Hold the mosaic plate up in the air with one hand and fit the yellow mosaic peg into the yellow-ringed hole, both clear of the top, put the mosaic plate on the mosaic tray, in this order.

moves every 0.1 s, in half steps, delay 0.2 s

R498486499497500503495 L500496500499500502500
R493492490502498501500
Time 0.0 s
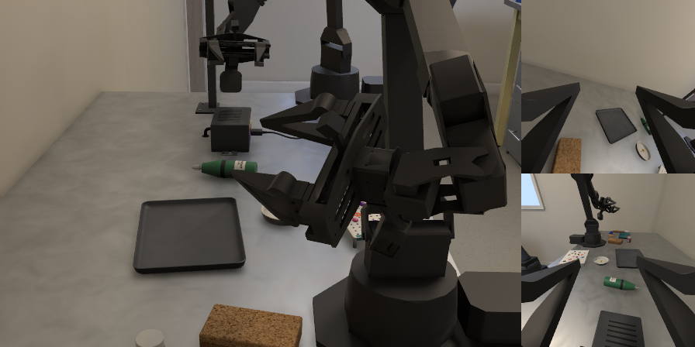C524 R484573547508509401400503493066 L496555383412507546539457582066

R486502478507494499491
R473514453520488496500
R460524427531484494495
R453532404542482495500
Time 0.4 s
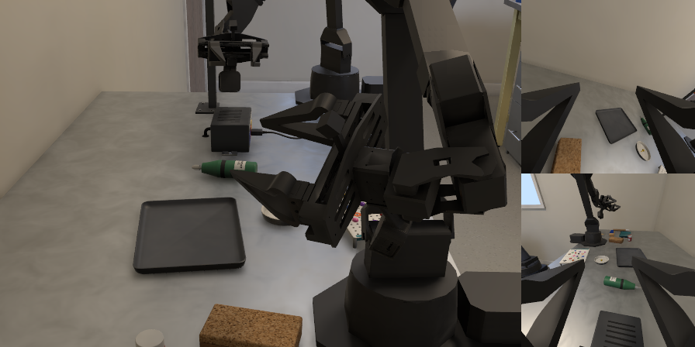C524 R482575543512515402401507489052 L496555383412507546539457582066

R449540389549484498495
R456544379552488501500
R469542374554494507495
R492540371551500510500
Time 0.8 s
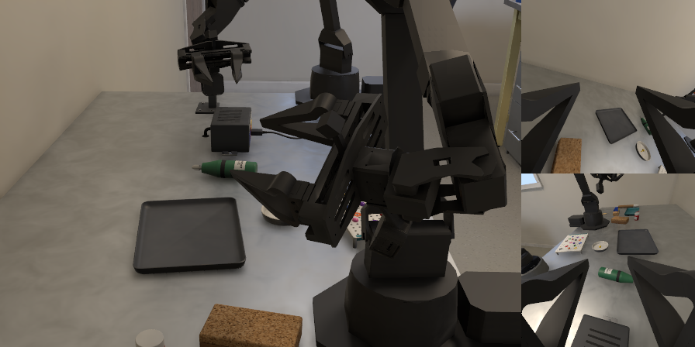C524 R476581529520536409402515484046 L496555383412507546539457582066

R513538372546504514495
R535538373539506515500
R554536375534508517494
R571534381527508519500
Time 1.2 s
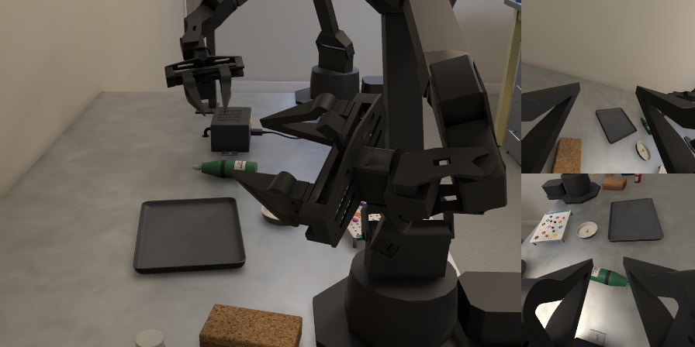C524 R476590511518561423402516491036 L496555383412507546539457582066

R584530386520506520500
R591526394513504519500
R596526398509504519500
R595524405504504520500
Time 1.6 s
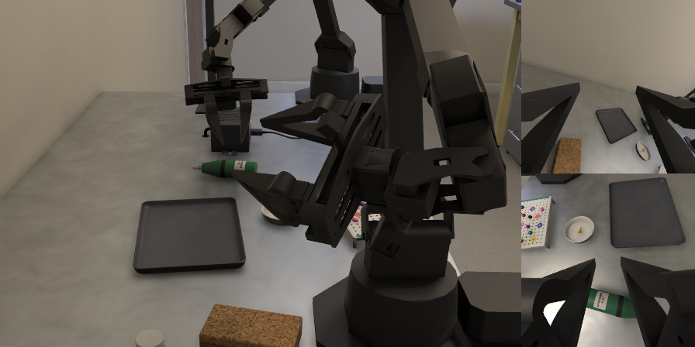C524 R488598494509574433401510498030 L496555383412507546539457582066

R596524409501504518500
R585516422495502515500
R567506438
R544496456494500508500
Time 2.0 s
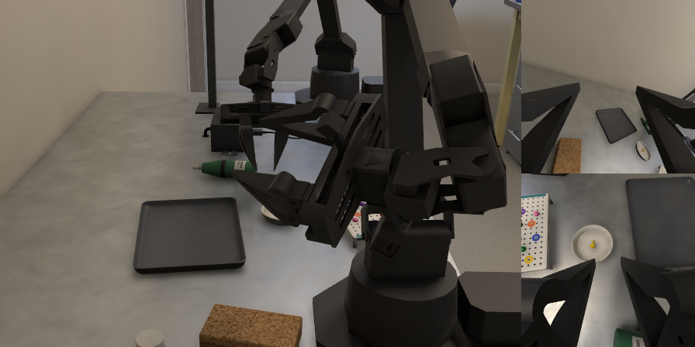C524 R502605481501577436400503501030 L496555383412507546539457582066

hold
R508482482
hold
R500478489
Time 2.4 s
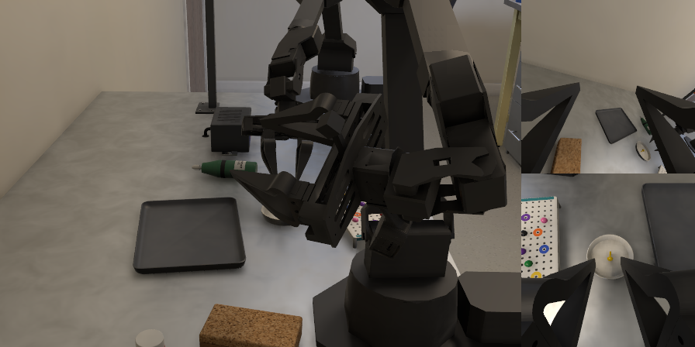C524 R508608477499577436400500501030 L496555383412507546539457582066

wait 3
R497484483493504497493
R492492474491510491500
R486504467488516488500
R482512466487518485500
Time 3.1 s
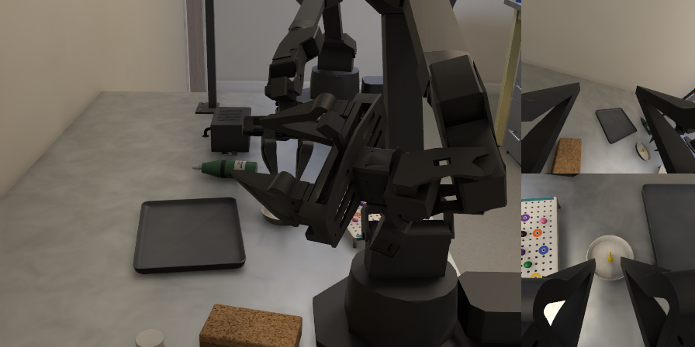C524 R508608476499577436400501502023 L496555383412507546539457582066

R485514474490514489500
R490510484494508495500
R493498490
hold
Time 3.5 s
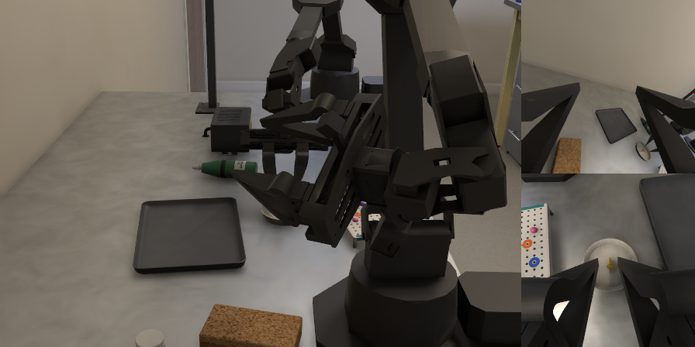C524 R507613473500575434401508509023 L496555383412507546539457582066

hold
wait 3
R494490493
R494498493
R494504493
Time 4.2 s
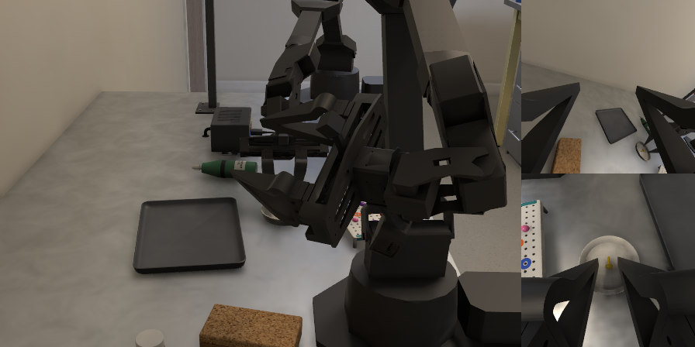C524 R506615473500575434401508510023 L496555383412507546539457582066

R494506493
R494502493
R494498493
hold
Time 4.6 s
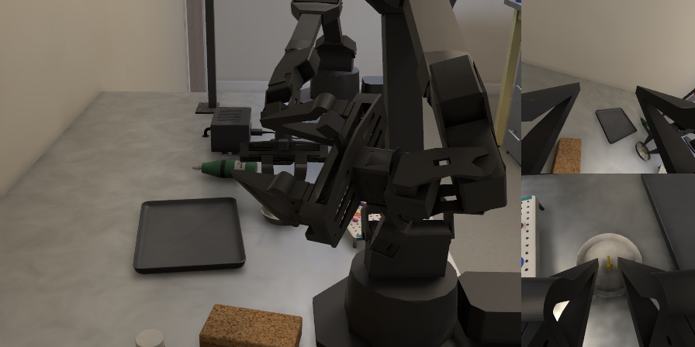C524 R506618472500575433401508510023 L496555383412507546539457582066

hold
R494490493496502500477
hold
hold
